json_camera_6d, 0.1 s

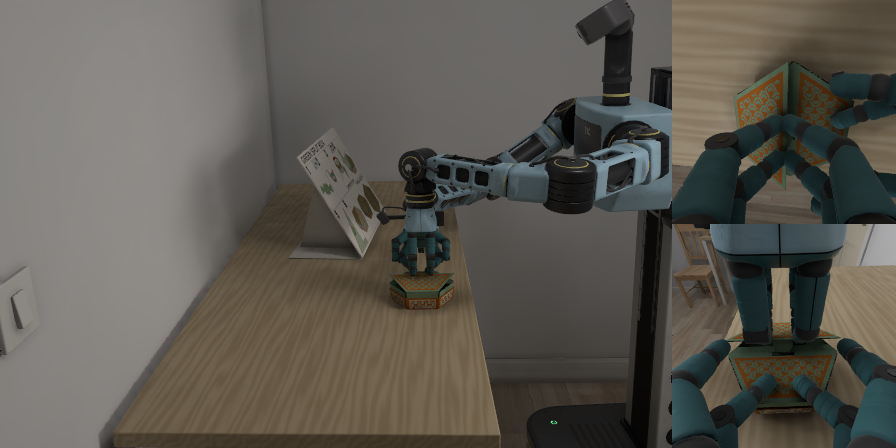R 186 84 1632, -8 63 -77, -99 2 13, 93, tips 19 -55 131, 19 54 131, -19 16 129, -19 -15 131. L 182 94 1584, 5 98 21, 9 -21 97, 0, tips 19 5 131, 19 -6 131, -19 -5 131, -19 6 131. Base. Camera 633, -6 -96 -29
{"right": {"position": [0.186, 0.084, 1.632], "rotation": [-0.097, -0.776, -0.623, -0.992, 0.024, 0.125], "gripper": 0.093, "thumb": [0.019, -0.055, 0.131], "index": [0.019, 0.054, 0.131], "middle": [-0.019, 0.016, 0.129], "ring": [-0.019, -0.015, 0.131]}, "left": {"position": [0.182, 0.094, 1.584], "rotation": [-0.995, 0.027, 0.095, 0.087, -0.210, 0.974], "gripper": 0.000, "thumb": [0.019, 0.005, 0.131], "index": [0.019, -0.006, 0.131], "middle": [-0.019, -0.005, 0.131], "ring": [-0.019, 0.006, 0.131]}, "base": [0.000, 0.000, 0.000]}

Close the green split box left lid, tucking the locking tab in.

{"right": {"position": [0.185, 0.086, 1.632], "rotation": [-0.098, -0.775, -0.624, -0.992, 0.024, 0.125], "gripper": 0.093, "thumb": [0.019, -0.055, 0.131], "index": [0.019, 0.054, 0.131], "middle": [-0.019, 0.015, 0.130], "ring": [-0.019, -0.013, 0.132]}, "left": {"position": [0.182, 0.102, 1.586], "rotation": [-0.995, 0.028, 0.094, 0.087, -0.209, 0.974], "gripper": 0.000, "thumb": [0.019, -0.006, 0.126], "index": [0.019, 0.011, 0.122], "middle": [-0.019, 0.010, 0.123], "ring": [-0.019, -0.009, 0.123]}, "base": [0.000, 0.000, 0.000]}
